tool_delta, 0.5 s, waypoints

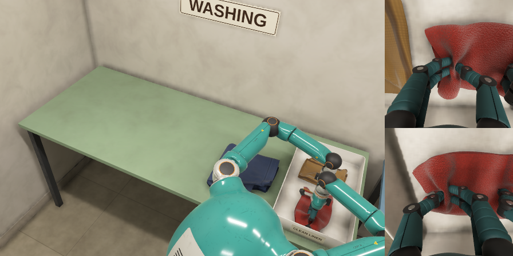R 570 1257 876, 0 100 -1, 45 1 89, 7, tips 0 -16 145, 12 7 147, -12 9 146. L 632 1263 990, 1 100 0, -46 1 -89, 6, tips 0 20 145, 12 -3 146, -12 -3 147. Base. Camera 1297, 2 66 75, 100 -3 0

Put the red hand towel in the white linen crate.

R499506508500500500493t500513494i500488495m500489496 L500497502498500500494t500484494i500510495m500513493 B500500500
